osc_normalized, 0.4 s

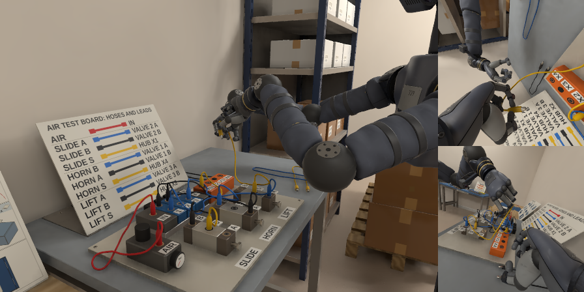R 615 -149 978, -21 44 -87, 44 84 32, 14, tips 17 26 106, 17 68 107, 6 43 74, -10 40 66, -22 39 59. L 635 -8 1051, 85 3 -53, 5 99 15, 0, tips 15 -35 107, 25 -55 109, 7 -45 62, -11 -43 56, -22 -42 51. Base. Camera 448 938 1251, 18 -95 -25, -98 -19 0

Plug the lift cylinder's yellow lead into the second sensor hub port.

[0.078, 0.042, -0.204, -0.355, -0.211, 0.140, 0.70, 0.000, 0.000, 0.000, 0.000, 0.000, 0.000, 0.000, 0.000, 0.000, 0.000, 0.000, 0.000, 0.000, 0.000, 0.000, 0.103, 0.145, -0.123, -0.138, 0.031, 0.417, 0.99, 0.000, 0.000, 0.000, 0.000, 0.000, 0.000, 0.000, 0.000, 0.000, 0.000, 0.000, 0.000, 0.000, 0.000, 0.000, 0.000, 0.000, 0.000]
